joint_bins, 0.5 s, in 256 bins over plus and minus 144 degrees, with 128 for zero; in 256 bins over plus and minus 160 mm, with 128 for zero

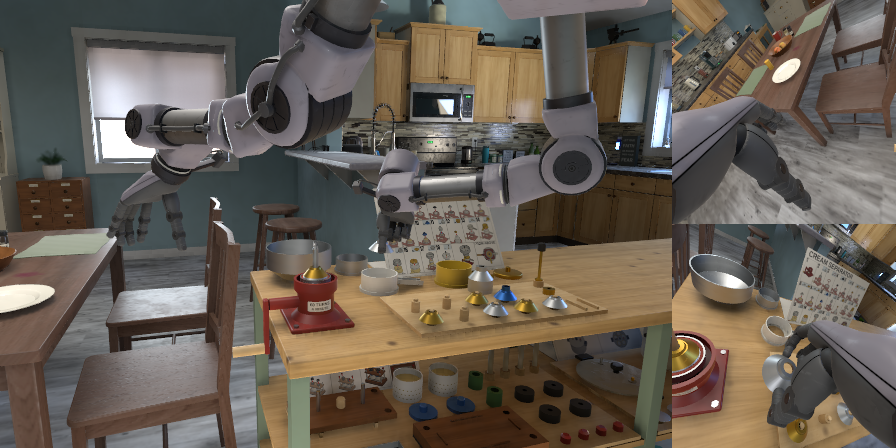R joints -16 10 98 -26 -70 89, 353 -418 974, 13 5 -99, 25 -97 -2, 29, tips 15 16 109, 24 76 110, 5 44 67, -12 41 59, -27 38 55. L joints 34 -19 55 157 54 -167, 641 -27 1046, 0 0 -100, -100 0 0, 96, tips 15 12 123, 26 -105 124, 5 -106 125, -16 -106 122, -40 -102 103. Torso joints 712. Base. Camera -34 564 1241, 45 -87 -19, -89 -46 0

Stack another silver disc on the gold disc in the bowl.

144 121 117 123 127 126 36 128 128 128 128 128 128 128 128 128 128 128 128 128 128 128 128 128 128 128 128 128 255 128 128 128 128 128 128 128 128 128 128 128 128 128 128 128 128 128 128 128
